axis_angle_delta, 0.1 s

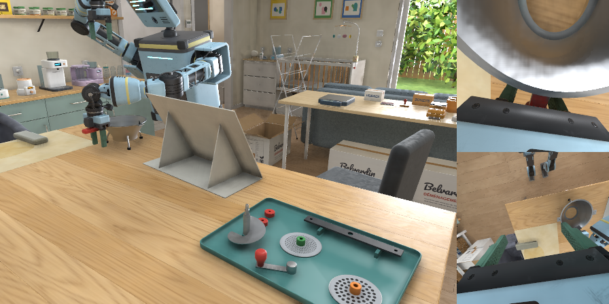R 333 -152 442, 0 0 -100, 0 100 0, 110. L 582 92 38, 0 0 -100, 2 100 0, 50. Base. Camera 1398 1300 498, -77 -53 -35, -57 82 0

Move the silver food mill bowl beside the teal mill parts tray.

right position: 0.0 0.0 0.0
left position: -0.1 0.0 -0.2
base: 0.0 0.0 0.0
